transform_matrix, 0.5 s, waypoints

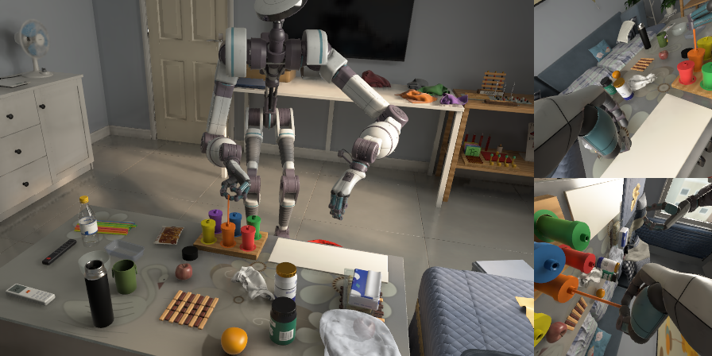R 721 -214 238, 80 -49 -35, 51 86 -1, 0, tips 25 48 133, 27 68 135, 9 55 83. L 799 209 219, 0 0 -100, -77 64 0, 21, tips 21 -37 153, 30 -79 155, 6 -79 155. Camera 2145 -167 967, -91 7 -41, 6 100 3
right matrix: -0.310 0.515 0.800 0.721 0.171 0.857 -0.486 -0.214 -0.935 -0.013 -0.354 0.238; gripper: 0.000; thumb: 0.025 0.048 0.133; index: 0.027 0.068 0.135; middle: 0.009 0.055 0.083
left matrix: -0.643 -0.766 0.001 0.799 -0.766 0.643 -0.003 0.209 0.002 -0.003 -1.000 0.219; gripper: 0.021; thumb: 0.021 -0.037 0.153; index: 0.030 -0.079 0.155; middle: 0.006 -0.079 0.155

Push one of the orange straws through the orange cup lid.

right matrix: -0.310 0.514 0.800 0.720 0.172 0.858 -0.484 -0.214 -0.935 -0.013 -0.354 0.233; thumb: 0.024 0.049 0.133; index: 0.027 0.067 0.135
left matrix: -0.643 -0.765 0.001 0.799 -0.765 0.643 -0.003 0.209 0.002 -0.002 -1.000 0.219; gripper: 0.022
